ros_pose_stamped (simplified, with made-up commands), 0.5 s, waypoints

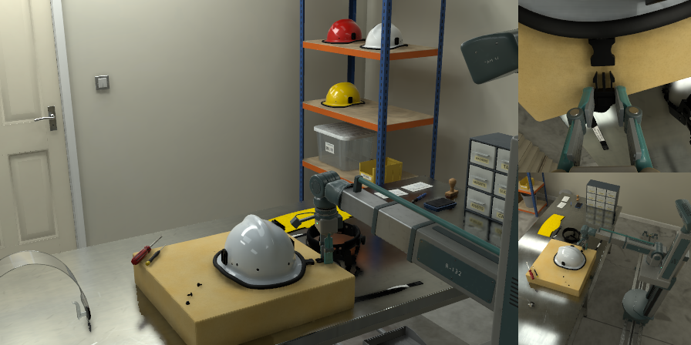R 731 58 119, -1 -3 -100, 95 -31 0, 26. Camera -733 1083 937, 84 -46 -30, -48 -87 -2
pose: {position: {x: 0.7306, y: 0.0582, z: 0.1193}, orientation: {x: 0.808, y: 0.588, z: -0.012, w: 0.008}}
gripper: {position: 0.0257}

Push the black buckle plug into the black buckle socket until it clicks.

pose: {position: {x: 0.7346, y: 0.0695, z: 0.1186}, orientation: {x: 0.808, y: 0.588, z: -0.012, w: 0.008}}
gripper: {position: 0.0000}
